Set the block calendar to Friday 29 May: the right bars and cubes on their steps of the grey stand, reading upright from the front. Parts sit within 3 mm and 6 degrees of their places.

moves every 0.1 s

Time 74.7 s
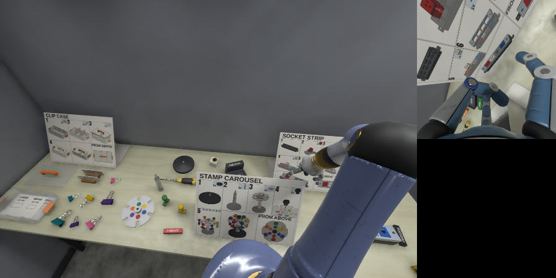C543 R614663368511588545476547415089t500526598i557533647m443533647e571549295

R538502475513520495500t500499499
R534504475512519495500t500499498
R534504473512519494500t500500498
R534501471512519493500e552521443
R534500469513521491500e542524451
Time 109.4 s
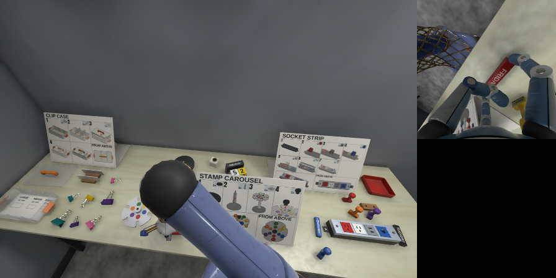C543 R462699310500598482499518598074t500527598i548525648m452525648e484565289

Rt500501502
Rt500501502i492499500m509499500
Rt500501502
Rt500501502
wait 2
R500489500
R500479501500498500500
R500476501502489502500
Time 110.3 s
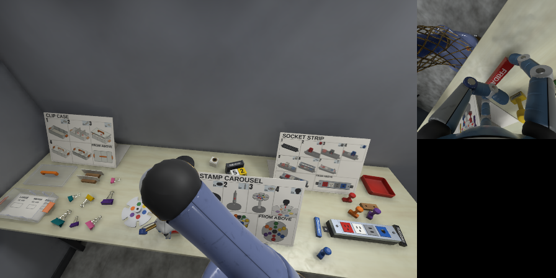C543 R462693310500599483496517598075t500529601i548525648m452525648e486562287

R500480501503479503500
R499488501503472504500
R499495501503469504500
R498499502503469503500
R498499502504469503500
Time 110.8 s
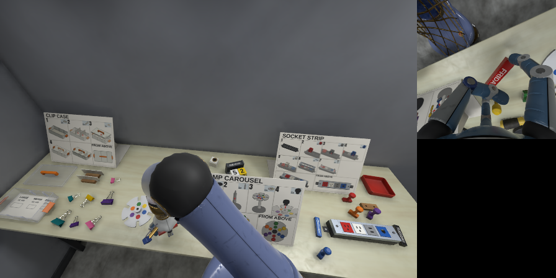C543 R461689311501599489446510583075t500529601i548525648m452525648e490557286

R497500502504469503500
R497500503503469502500
R497500504503469502500
R496499504504468502500
R496499504504469501500e500500499
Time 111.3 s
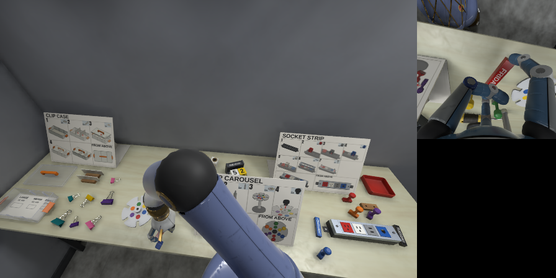C543 R459689313501600496408502539075t500529601i548525648m452525648e492557288

R495500504504469501500e499501499
R494500504504468500500
R494500505504469500500
R494500505503469500500
R493500504503469499500
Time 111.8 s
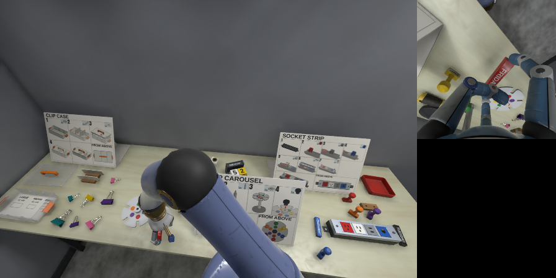C543 R456689316501600502402501482075t500529601i548525648m452525648e492557289

R492499504504469498500
R491499504504468498500
R490499504504469498500
R490499504503469498500
R490499503503469497500
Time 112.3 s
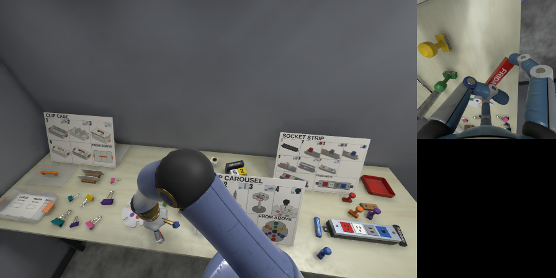C543 R452689318501600509424507435075t500529601i548525648m452525648e491559290

R489499502504469497500
R488498502504469496500
R488499501504469496500
R489503502503470496500e493506499
R490508501503472496500e490509500
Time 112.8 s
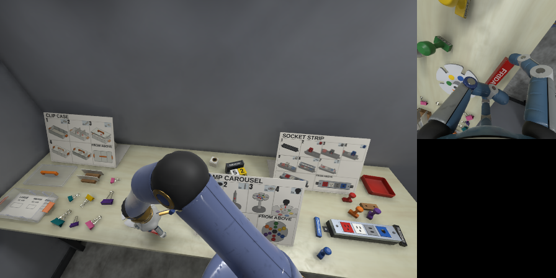C543 R445689319501599516478516404075t500529601i548525648m452525648e489561291

R493515501502481497500
R497519502501491499500
R500514501
R500505500501500500500
R500500500
